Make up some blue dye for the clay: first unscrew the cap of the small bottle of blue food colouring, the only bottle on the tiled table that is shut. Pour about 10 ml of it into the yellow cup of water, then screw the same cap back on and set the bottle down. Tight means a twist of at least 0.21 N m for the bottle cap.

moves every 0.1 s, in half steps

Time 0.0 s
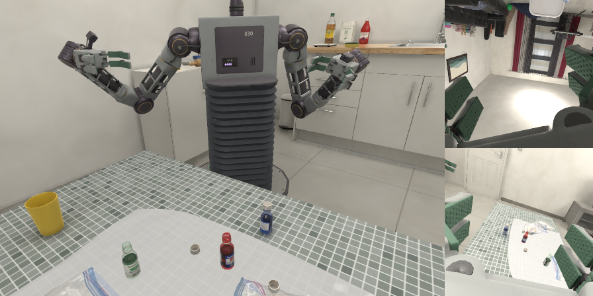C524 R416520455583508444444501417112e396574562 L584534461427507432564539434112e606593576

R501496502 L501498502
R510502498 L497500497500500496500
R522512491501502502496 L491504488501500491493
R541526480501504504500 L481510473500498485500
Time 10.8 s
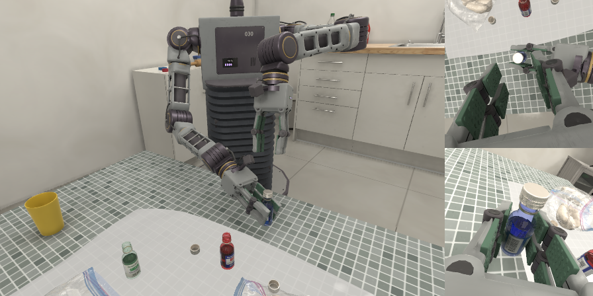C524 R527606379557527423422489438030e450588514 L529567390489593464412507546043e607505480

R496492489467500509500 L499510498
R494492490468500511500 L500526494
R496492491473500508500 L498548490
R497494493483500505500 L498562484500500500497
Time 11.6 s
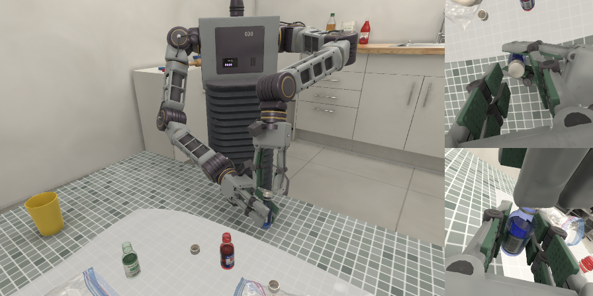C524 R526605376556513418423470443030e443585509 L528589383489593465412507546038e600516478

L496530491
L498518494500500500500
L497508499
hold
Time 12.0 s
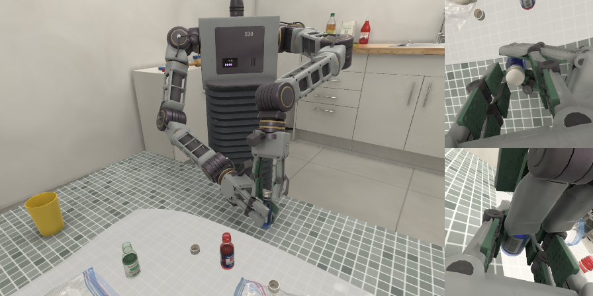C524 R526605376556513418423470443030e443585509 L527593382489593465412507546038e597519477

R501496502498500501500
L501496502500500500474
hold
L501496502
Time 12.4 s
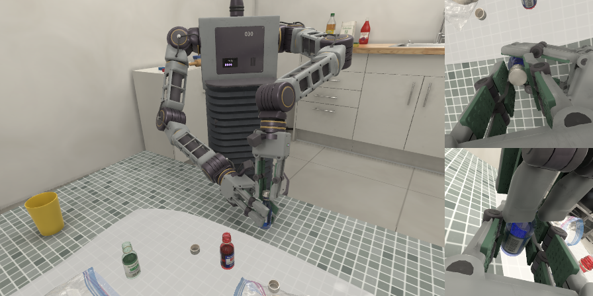C524 R526606376556512418423469444030e443585509 L527593381489593465412508546023e597519477

hold
hold
hold
L498496505499498503500
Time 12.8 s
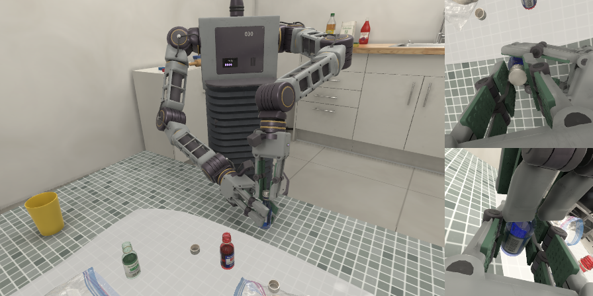C524 R526605376556512418423469444030e443585509 L527593381489593465411507546022e597519477

L498496505502480510500
L498496505505458517500
L497494503508438525500e495528504
L499494503509426529500e494544507
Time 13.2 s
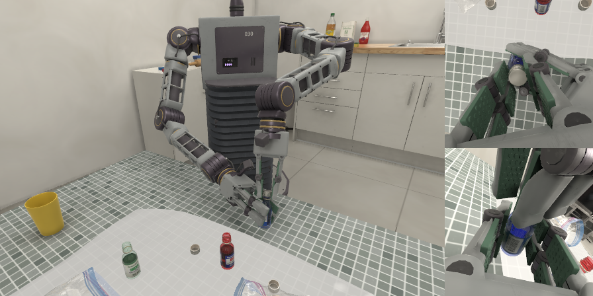C524 R526605376557512418424469443030e441584508 L527593382490593465401494514022e597521478

L501496504508420531500
L501498504508420531500
L501496504508422531500
L501496504510422531500
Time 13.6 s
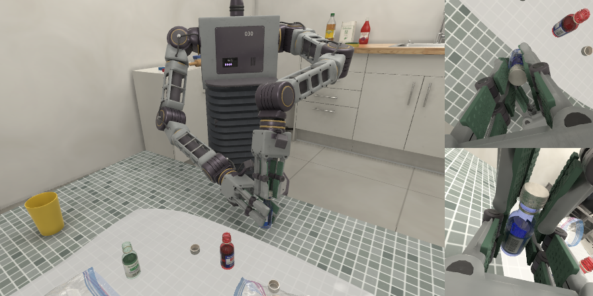C524 R526605376556512418424469444030e443584509 L527593382489593464413473458022e597525479

L501494504510422531500
R498496501502500499500 L502494506509422529500
L502494506507422529500
L504496505507422529500
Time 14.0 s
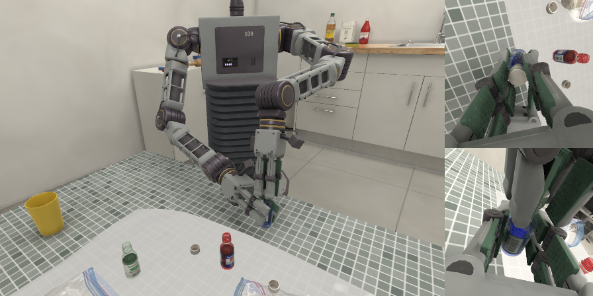C524 R527605377556511418424469443030e442584509 L527592382489593464458463417022e597527479

L504496505509424529500
L504496505509422529500
L504496505509422529500
L503496507509422529500
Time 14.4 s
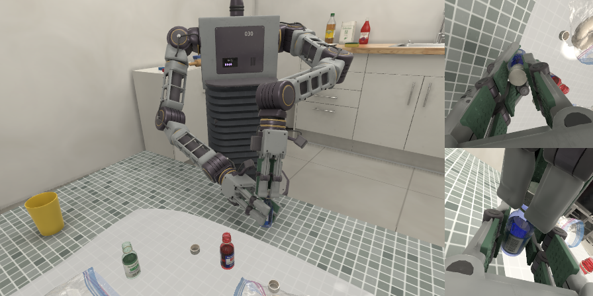C524 R527605377556511418424469443030e442584509 L527592382488593464517466407022e597530480

L503496507509422529500
L503496507512422530500
L503496507512422530500
L503496507511420528500
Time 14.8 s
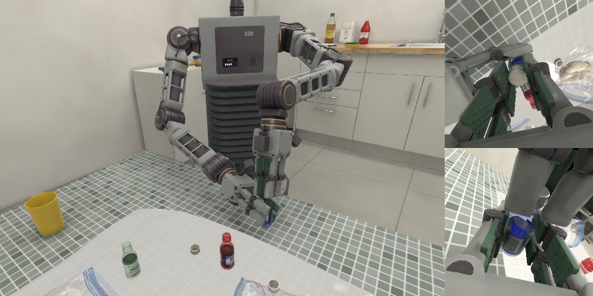C524 R527605377557511418424469443030e442584509 L527592381488592464571482432022e597532480

L502496510511418528500
L502496510512418530500
L502498510512420530500
R496498491 L502498510512420530500
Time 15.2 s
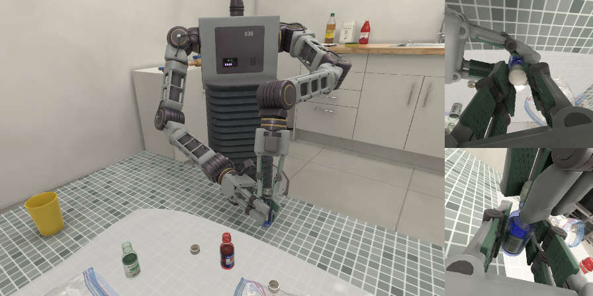C524 R527605377557511418424469443030e441584509 L527592381489592463598506484022e597535481

L500496511512420530500
L500496511512420530500
L498496511512420532500
L498496511514420531500
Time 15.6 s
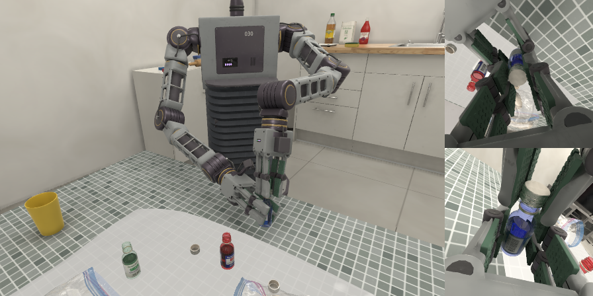C524 R526605377557511418424469443030e441584509 L528591381488592463587528542022e596538482

L498498511514420529500
L495496510512420530500
L495496510512420532500
L495496510512422532500
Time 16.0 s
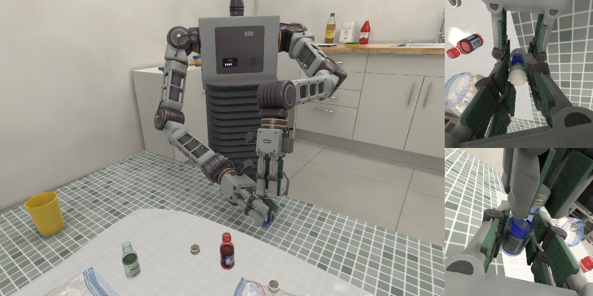C524 R526605377557511418424469443030e441584509 L528592381489592463540538583022e595541483

L495496510512422532500e481522505
L497496510512420532500
L495496510512420532500
L495494510512422532500
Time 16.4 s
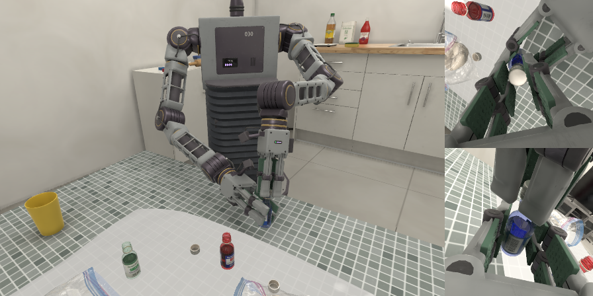C524 R526605377556511418424469443030e442585509 L528592382489592463478534591022e592546484

L495496510511428528500
L497496508509440524500
L497496508507460517500
hold
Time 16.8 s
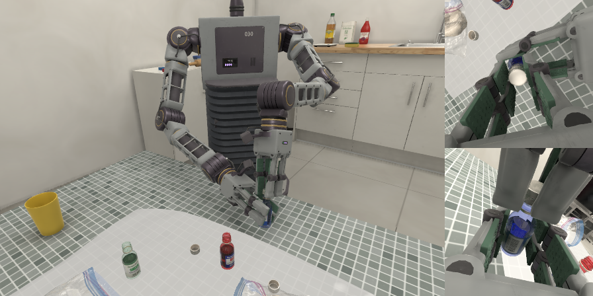C524 R526605377556512418424469443030e442585509 L528592382490592463441524577022e590548485

L497494508503496503500
L497494508503500501500
L497494508503502501514
hold
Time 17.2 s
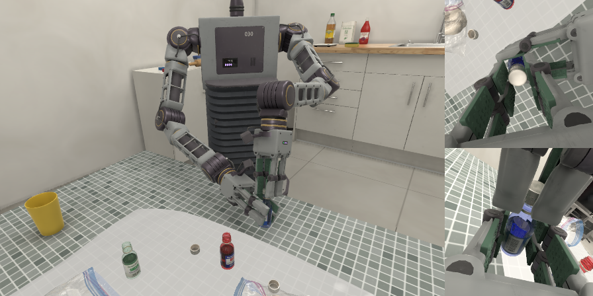C524 R526605376556512418424469443030e442585509 L527592382489593464440523577030e590548485

hold
hold
hold
L501496502497520493500
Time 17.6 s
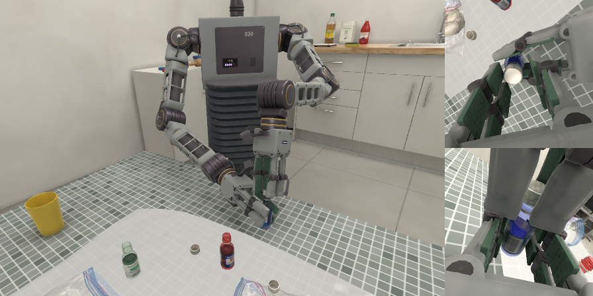C524 R526605376556512418424469443030e443585509 L527591383489593465442523578036e590548485

L500496500492554480500
L500496500491576471500
L501498502490580469500
L501498502490580469500
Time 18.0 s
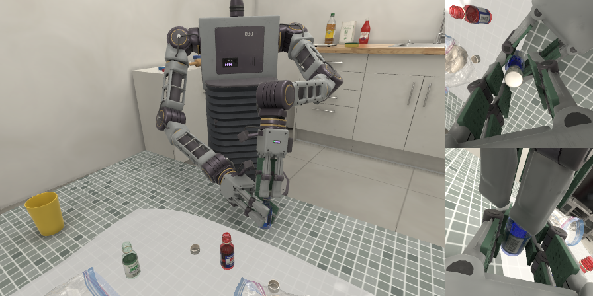C524 R526605376556512418424469443030e443585509 L527592382489593464496535593036e592545484

L501498502490580469500
L501496502490580469500
L501496502490582469500
L501496502492582469500
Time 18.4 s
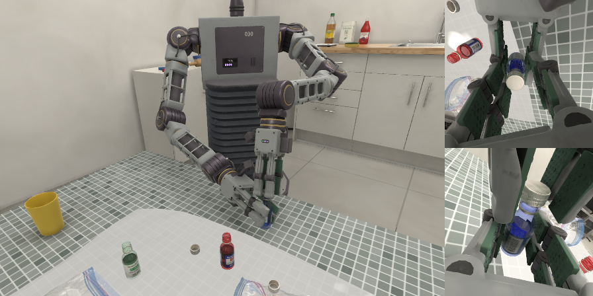C524 R526605376556512418424469443030e443585509 L527592382489593464557535574036e594541483

L500498500490580469500
L500498500490580469500
L501498502490580469500
L501496502490580469500
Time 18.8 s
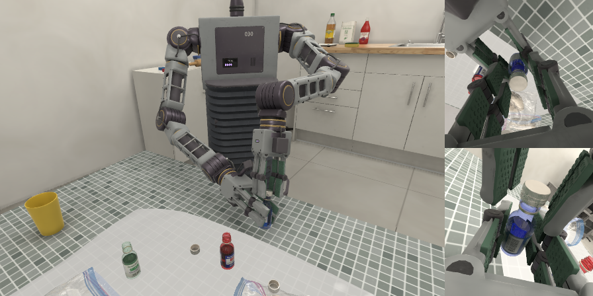C524 R526605376556512418424469443030e443585509 L527592382489593464594521525036e596538482

L501498502493580471500
L501496502493578471500
L499496503491578471500e503464490
L499496503491578471500e503446486
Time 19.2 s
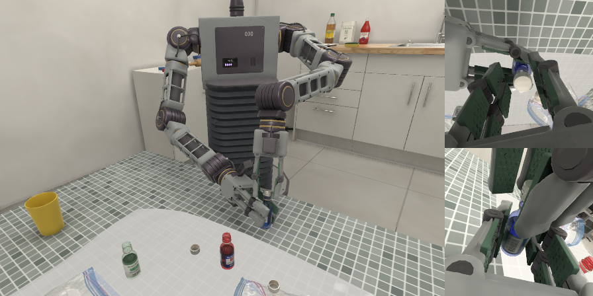C524 R526605376556512418424469443030e443585509 L527593382489593465595499467036e597533480

L502494499491556478500e499450487
L503496501496526491500
hold
L501498502500500500476
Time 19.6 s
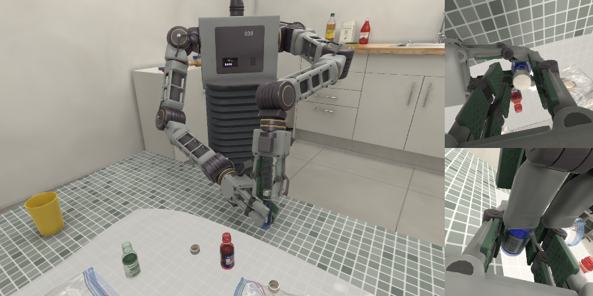C524 R526605376556512418424469443030e443584509 L527592382489593464586491451036e598526479

L501496502
hold
hold
hold
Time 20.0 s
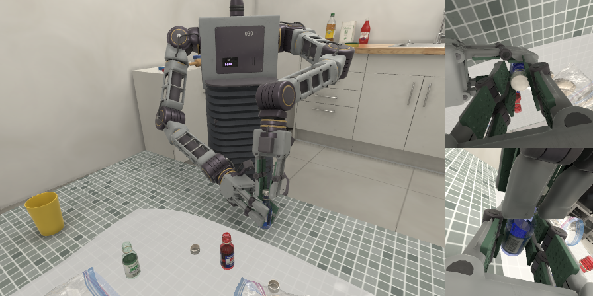C524 R526605376556512418423469443030e442584509 L528592382489593464587491451022e598526479

L498496505503480507500e490520502
L498496505506450521500e488548509
L498496505509428529500e484556513
L500494504510422531500
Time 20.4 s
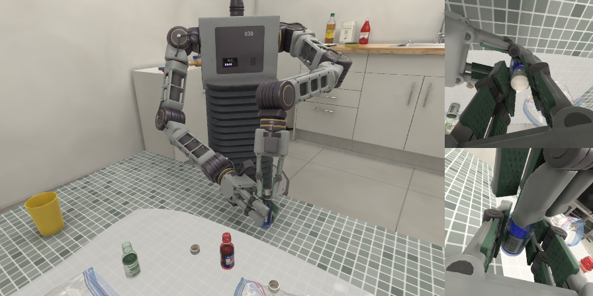C524 R526605376556512418424469443030e442584509 L527592382489593464599506487022e597533480

L500494504510420531500
L501494504508420531500
L502494506510422531500
L502494506510422531500
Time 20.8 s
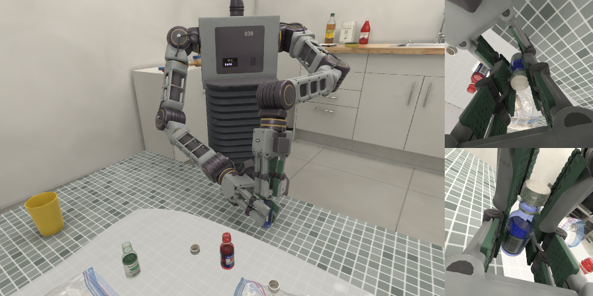C524 R527605376556512418424469443030e442584509 L527592382488593465586527543022e596537482

L502492506510420531500
L502494506510418531500
L502494506510416531500
L502494506510416531500
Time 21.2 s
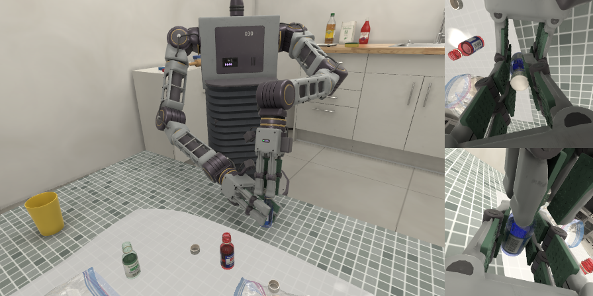C524 R527605377556511418424469443030e443584509 L527591382489593464539538584022e595540482

L505494507512418530500
L505496507512418530500
L505496507512416530500
L503496507512416530500
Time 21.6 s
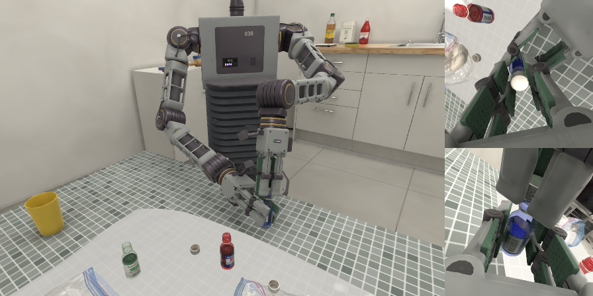C524 R527606377556512418424468443030e442584509 L527591382489593464476533591022e593543484

L503498507510418531500
L503498507509436524500e483520507
L504494509507468512500e485516506
L504486509501490504500e493508503
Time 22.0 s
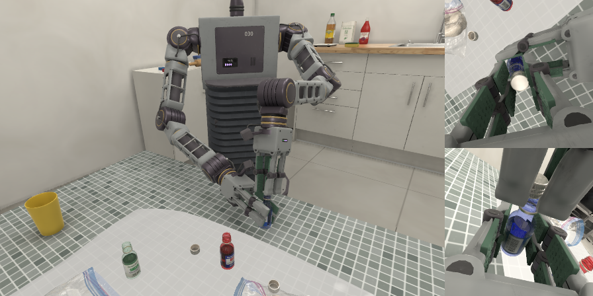C524 R526606376556512418424469443030e442584509 L527590383489593465441522578022e591547485

L503478512500498500500e501502502
L504480509
L502488506
hold
